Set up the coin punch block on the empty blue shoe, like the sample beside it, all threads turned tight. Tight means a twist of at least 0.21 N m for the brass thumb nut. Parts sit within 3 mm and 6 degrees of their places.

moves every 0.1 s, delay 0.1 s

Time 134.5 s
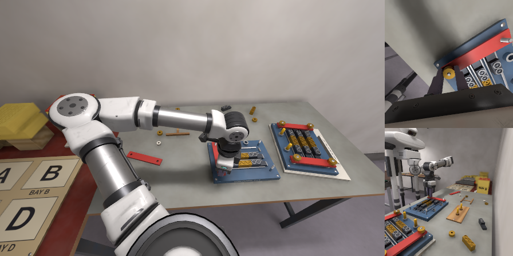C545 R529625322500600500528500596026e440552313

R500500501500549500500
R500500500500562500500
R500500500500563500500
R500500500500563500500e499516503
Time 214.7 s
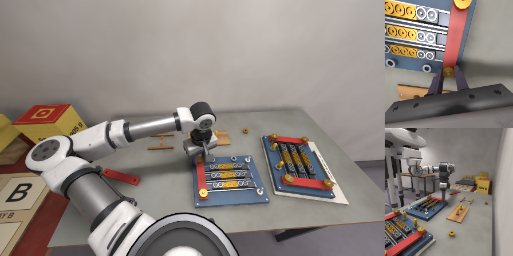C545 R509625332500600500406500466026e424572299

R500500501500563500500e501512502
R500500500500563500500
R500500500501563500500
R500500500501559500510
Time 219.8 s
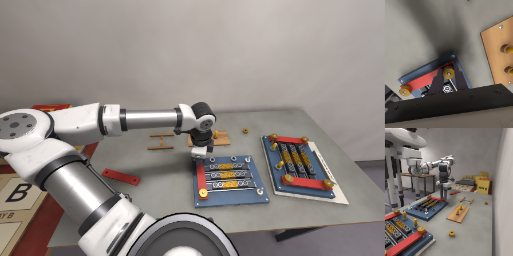C545 R509625332500600500539500592025e426552296

R500500501500562500500
R500500501501563500500
R500500501501563500500
R500500501501563500500e497516502
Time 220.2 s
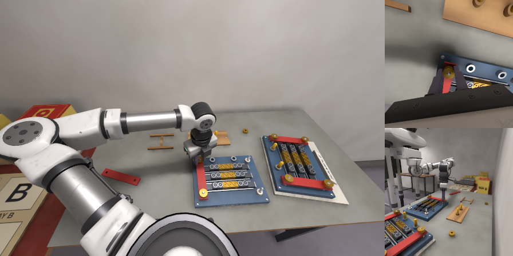C545 R509625332500600500592500540025e425556297

R500500501501563500500
R500500501501563500500
R500500501501563500500
R500500501501563500500
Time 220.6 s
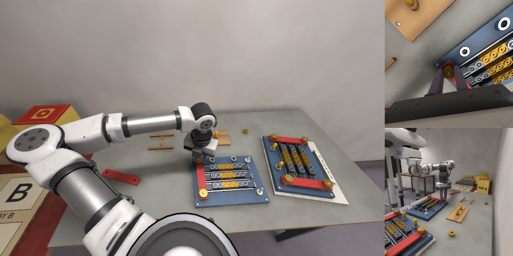C545 R509625332500600499589500454025e424562298

R500500501501563500500e498515501
R499499501501563499500
R499499501501563499500
R499499501501563500500
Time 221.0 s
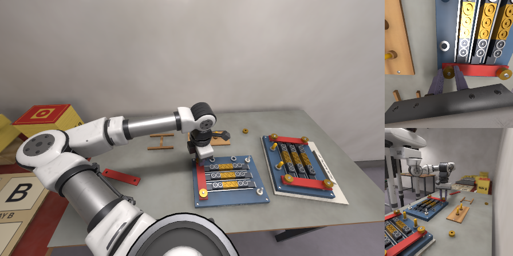C545 R509625332500600499521499402025e424567299

R499499501501563500500
R499499501501563500500
R499499501501563500500
R499499501501563500500
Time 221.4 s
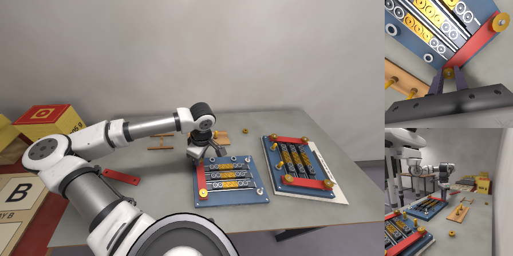C545 R509625332500600499430500429025e424571299

R499499501501563500500
R499499502501563500500e500512501
R499499502501563500500
R499499502501563499500
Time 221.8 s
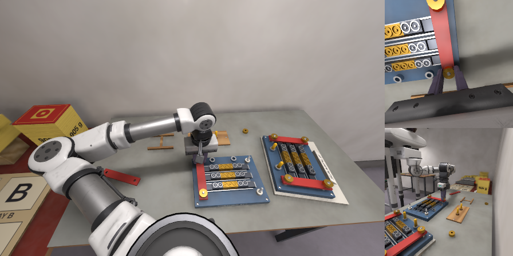C545 R509625332500600499400500498025e424574300

R499499502501562499500
R499499502501558499510
R499499502501538500509
R499499502501516500500
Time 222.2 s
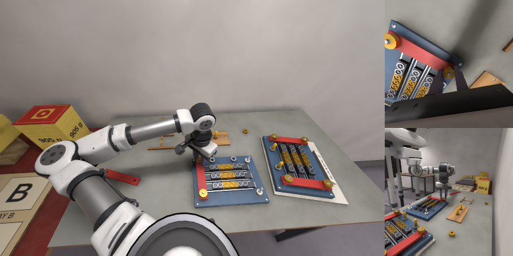C545 R509626332500600499433501574025e424577300

hold
R500500500
hold
R500500499500496500500
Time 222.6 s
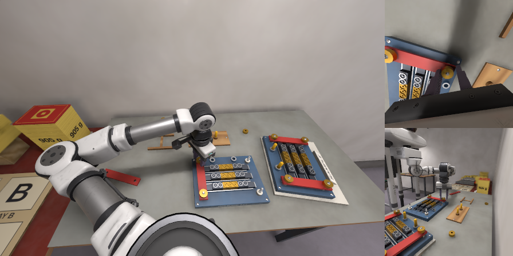C545 R509625332500600500444500583034e424577300

R500500499500476499500
R500500500500453499500
R500500500500440500500
R500500500499438500500e500494500
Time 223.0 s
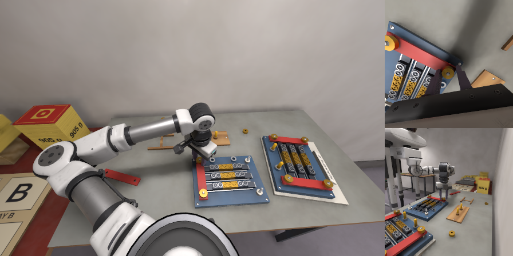C545 R509625332501600500421501561034e424576299

R501500500499437500500
R500500500500437499500
R500500500500437500500
R500500500500437500500e499494499
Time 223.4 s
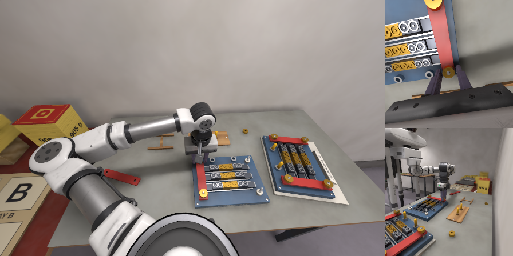C545 R509625332500600500402500478034e424573299

R500500500499437500500
R500500500500437499500
R500500500500437500500
R500500500500437500500
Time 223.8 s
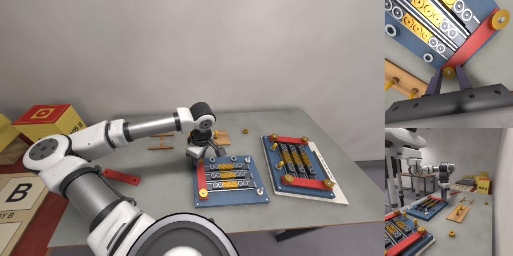C545 R509625332500600500465500406034e424569299

R500500500500437500500
R500500500500437499500e500494498
R500500499500437499500
R500500500500437499500
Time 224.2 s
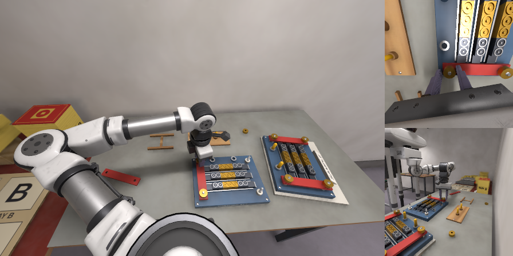C545 R509625332500600500550500413034e424565298

R500500500499437500500
R500500500499437500500
R500500500500437500500
R500500500500437500500e501489498
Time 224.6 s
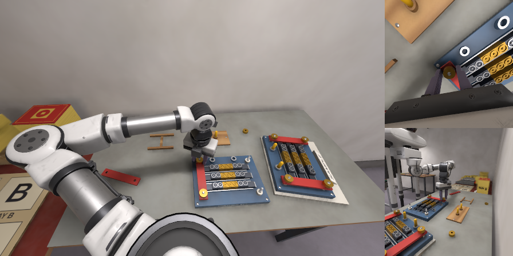C545 R509625332500600500599500483034e424559297

R500500500500437500500
R500500500499437500500
R500500500500437500500
R500500500500437500500
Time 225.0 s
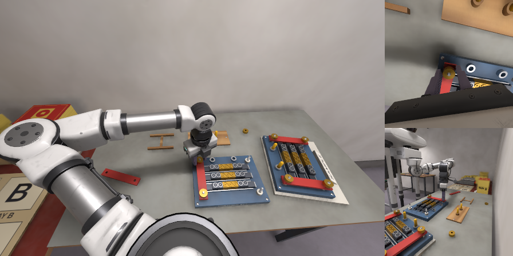C545 R509625332500600500576500565034e425554297

R501500499500437500500e503487498
R501500500499441500485
R500500500500462500500
R500500500500484500500
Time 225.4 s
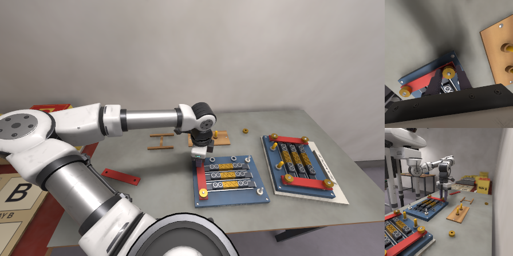C545 R509625332500600500502500600034e427548296

R500500499
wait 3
R500500500500501500490
hold
R500500500500500500500
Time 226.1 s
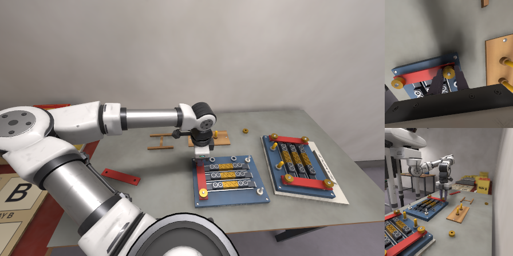C545 R509625332500600500496500600026e427548296

hold
hold
R500500501500524500500
R500500501500549500500
R500500501500562500500
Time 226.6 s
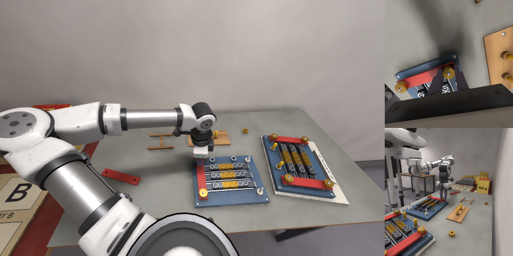C545 R509625332500600500517500598026e427549296

R500500501500563500500
R500500501500563500500
R500500501500563500500e496518503
R500500501501563499500
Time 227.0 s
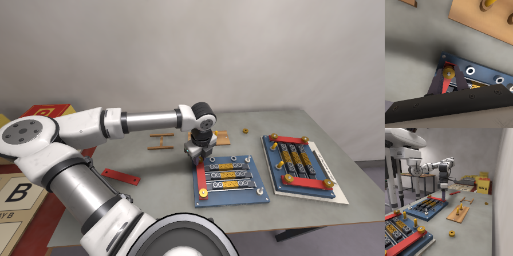C545 R509625332500600500587500550026e425554297

R500500501501563499500
R500500501501563500500
R500500501500563500500
R500500500500563500500
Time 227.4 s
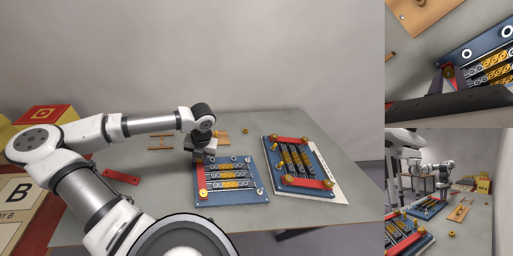C545 R509625332500600500589500454026e424562298

R499500500500563500500
R499500500501563500500e498513500
R499500500501563500500
R499500501501563500500
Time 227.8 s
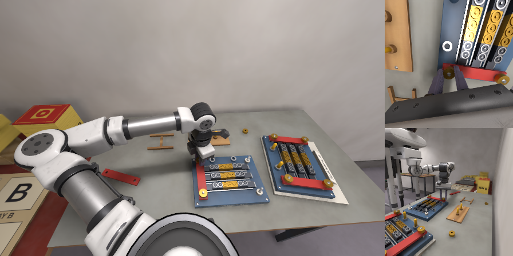C545 R509625332501600500532500405025e424565298

R498500501501563500500
R498500501501563500500
R498500501501563500500e501512501
R498500502501563500500
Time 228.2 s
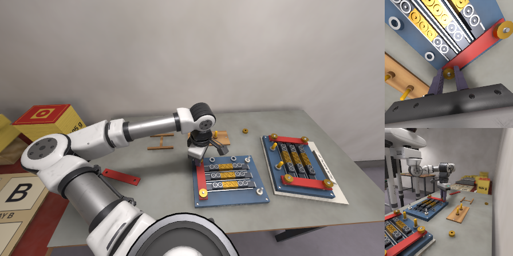C545 R509625331501600499438500421025e424571299

R498500502501563500500
R499500502502563500500
R499499502502563500500
R499499503501563500500
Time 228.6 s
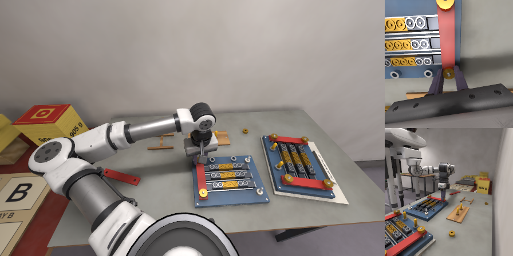C545 R509625331500600499401500487025e424573299

R499499503501563500500
R499499503501563500500
R500499503501559500510
R500499502501538499509e499508499
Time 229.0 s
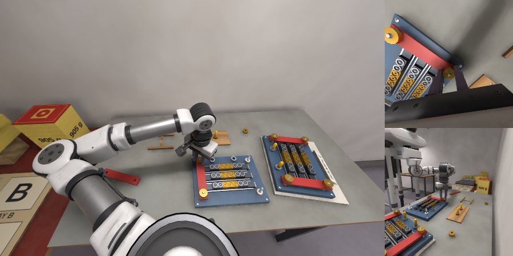C545 R509625331500600499427501568025e424576300

R500499502501516499500
hold
hold
hold
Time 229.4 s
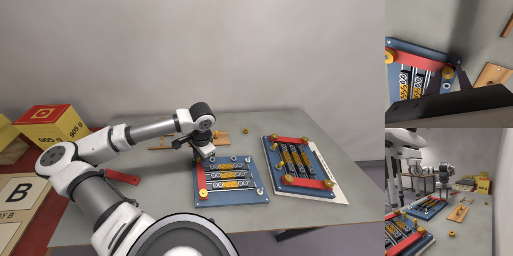C545 R509625332500600500445501583034e424578300

R500500500500496500500
R500500500500475500500
R500500500500453500500
R500501500500440500500
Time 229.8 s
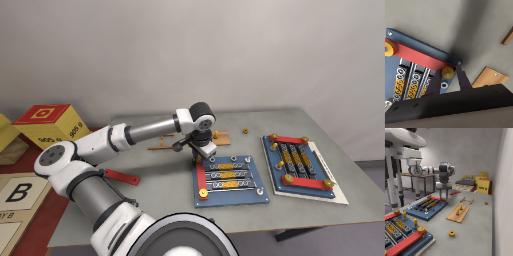C545 R509625332500600500421500561034e424576299

R500500500500438500500
R500500500500437500500e500494500
R500500500500437499500
R501500500500437499500
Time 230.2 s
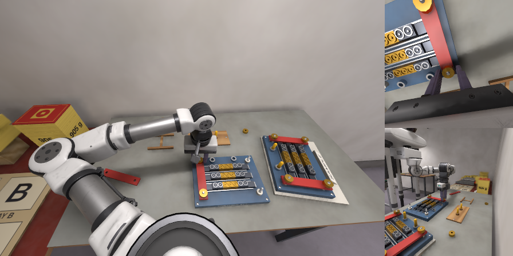C545 R509625332500600500401500490034e424574299

R500500500499437499500
R500500500499437500500
R500500500499437500500e499493499
R500500500500437500500
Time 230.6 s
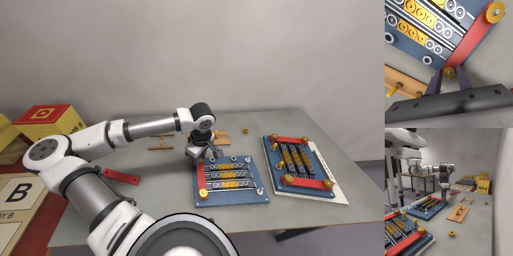C545 R509625332500600500445500417034e424570299

R500500500500437500500
R500500500500437500500
R500500500500437499500e500493498
R500500499500437499500
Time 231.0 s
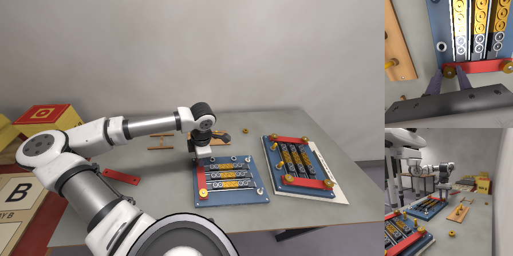C545 R509625332500600500529500404034e424566299

R500500499500437500500
R500500500499437500500
R500500500499438500500
R500500500500438500500e500490498
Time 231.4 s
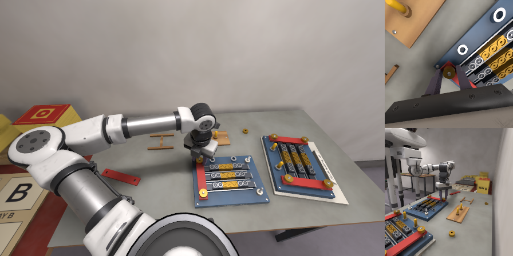C545 R509625332500600499596499472034e424561298

R500500500500441500485
R500500500500461500500
R500500500500484500500
hold
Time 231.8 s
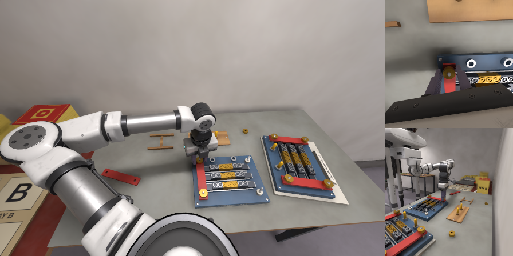C545 R509625332500600500596500527027e424558297

R500500500
hold
hold
R500500500500500500490
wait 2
R500500500500523500500
R500500500500547500500
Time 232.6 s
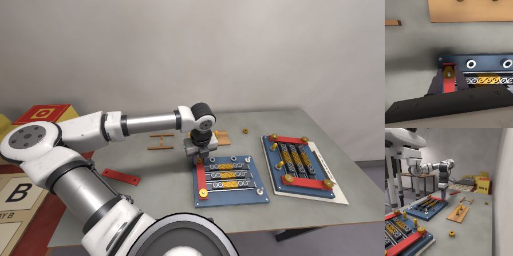C545 R509625332500600500597500525027e425558297

R500500500500559500500
R500500501500560500500
R500500501501560500500e499515502
R500500501501560500500
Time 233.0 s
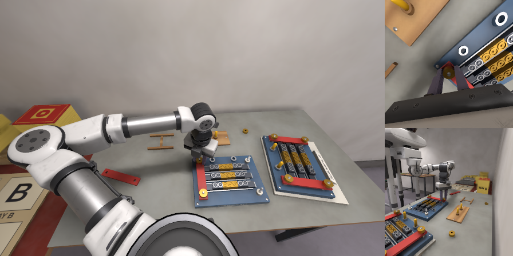C545 R509625332500600500585499447027e424562298

R500500501501560500500
R500500501501561500500
R500500501501561500500
R500500501501559500500
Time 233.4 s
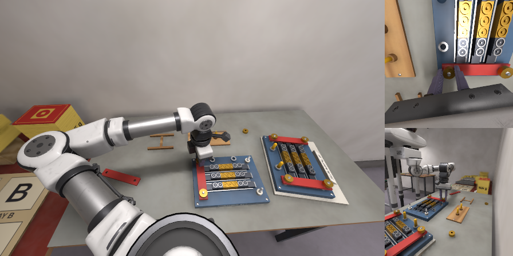C545 R509625332501600499517499401027e424567299

R500500501501555500500
R500500502501551500500
R500500502501548500500e500508501
R500500502501547500500
